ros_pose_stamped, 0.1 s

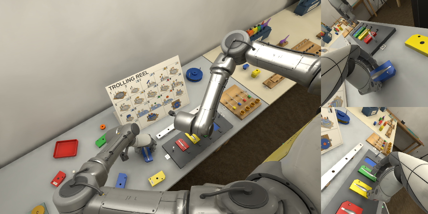R 430 -22 105, 1 0 -100, 1 -100 0, 45, tips 14 20 134, 26 82 135, 7 81 135, -11 45 68. L 518 217 20, 0 0 -100, 28 96 0, 35, tips 14 -24 133, 26 -75 135, 7 -75 135, -11 -47 60. Base. Camera 157 392 952, 47 -35 -81, -60 -80 -1
right_pose: {position: {x: 0.4302, y: -0.0224, z: 0.1047}, orientation: {x: -1.000, y: -0.007, z: -0.004, w: 0.001}}
right_gripper: {position: 0.0451}
right_thumb: {thumb_x: 0.0136, thumb_y: 0.0201, thumb_z: 0.1339}
right_index: {index_x: 0.0260, index_y: 0.0815, index_z: 0.1354}
right_middle: {middle_x: 0.0073, middle_y: 0.0813, middle_z: 0.1351}
right_ring: {ring_x: -0.0106, ring_y: 0.0448, ring_z: 0.0675}
left_pose: {position: {x: 0.5183, y: 0.2173, z: 0.0195}, orientation: {x: -0.141, y: -0.990, z: -0.002, w: 0.000}}
left_gripper: {position: 0.0346}
left_thumb: {thumb_x: 0.0143, thumb_y: -0.0242, thumb_z: 0.1334}
left_index: {index_x: 0.0261, index_y: -0.0748, index_z: 0.1354}
left_middle: {middle_x: 0.0074, middle_y: -0.0752, middle_z: 0.1351}
left_ring: {ring_x: -0.0106, ring_y: -0.0467, ring_z: 0.0603}
base: {forward: 0.0000, left: 0.0000, turn_left: 0.000}

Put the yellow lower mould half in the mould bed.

right_pose: {position: {x: 0.4305, y: -0.0234, z: 0.1170}, orientation: {x: -1.000, y: -0.006, z: -0.003, w: 0.000}}
right_gripper: {position: 0.0454}
right_thumb: {thumb_x: 0.0135, thumb_y: 0.0203, thumb_z: 0.1339}
right_index: {index_x: 0.0259, index_y: 0.0822, index_z: 0.1354}
right_middle: {middle_x: 0.0072, middle_y: 0.0810, middle_z: 0.1351}
right_ring: {ring_x: -0.0106, ring_y: 0.0437, ring_z: 0.0715}
left_pose: {position: {x: 0.5184, y: 0.2172, z: 0.0193}, orientation: {x: -0.141, y: -0.990, z: -0.003, w: 0.000}}
left_gripper: {position: 0.0200}
left_thumb: {thumb_x: 0.0093, thumb_y: -0.0473, thumb_z: 0.1266}
left_index: {index_x: 0.0243, index_y: -0.0649, index_z: 0.1331}
left_middle: {middle_x: 0.0066, middle_y: -0.0649, middle_z: 0.1318}
left_ring: {ring_x: -0.0106, ring_y: -0.0468, ring_z: 0.0603}
base: {forward: 0.0000, left: 0.0001, turn_left: 0.000}
